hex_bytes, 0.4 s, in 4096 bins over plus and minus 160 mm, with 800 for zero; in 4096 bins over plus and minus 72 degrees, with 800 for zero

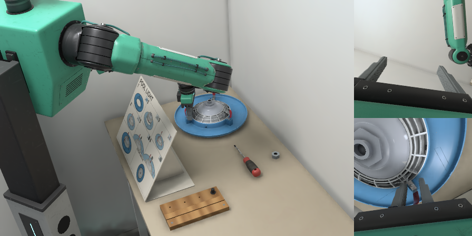R -65 1157 1646, 0 100 -1, -13 -1 -99, 26. L -298 796 1609, 95 -27 14, 27 96 2, 110. Base. Camera 1202, -6 58 81, 99 10 0

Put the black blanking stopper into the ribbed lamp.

81D80369880B804803C30800800800800800800000800800800
